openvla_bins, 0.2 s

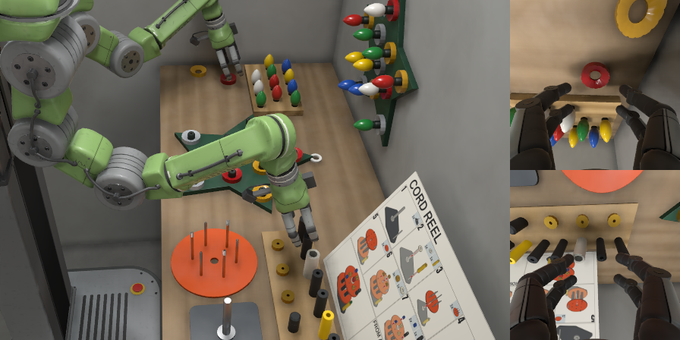R 97 113 1232, 28 68 68, -12 -68 73, 61, tips 18 -38 147, 18 38 147, -18 38 147, -18 -38 146. L -66 -315 1803, 28 68 68, -13 -67 73, 70, tips 18 43 146, 18 -43 147, -18 -43 146, -18 42 147. Base. Camera 1879, 6 -74 -67

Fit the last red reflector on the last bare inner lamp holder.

128 128 128 128 128 128 123 128 128 128 128 128 128 128 128 128 128 128 128 128 140 138 128 128 128 117 128 121 128 128 135 128 128 135 127 128 122 129 128 128 128
